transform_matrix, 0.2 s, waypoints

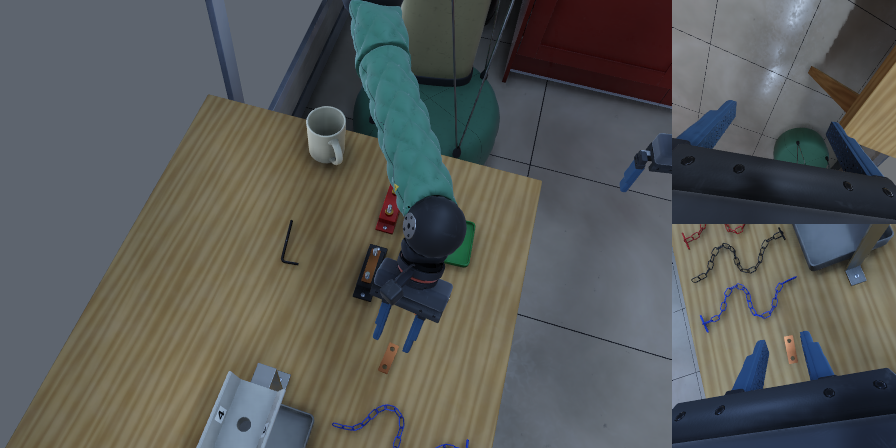R 1144 -89 118, 52 -16 -84, -30 -95 0, 40. L 813 357 140, 0 0 -100, 0 -100 0, 110. Camera 1459 -139 1019, -49 -7 -87, -13 99 0
right matrix: 0.803 -0.298 0.517 1.144 -0.249 -0.955 -0.163 -0.089 0.542 0.002 -0.841 0.118; gripper: 0.040
left matrix: 1.000 -0.001 -0.002 0.813 -0.001 -1.000 -0.001 0.357 -0.002 0.001 -1.000 0.140; gripper: 0.110

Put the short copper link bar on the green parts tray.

right matrix: 0.803 -0.298 0.516 1.144 -0.249 -0.955 -0.163 -0.088 0.542 0.003 -0.841 0.096
left matrix: 1.000 -0.001 -0.001 0.813 -0.001 -1.000 -0.001 0.357 -0.001 0.001 -1.000 0.118
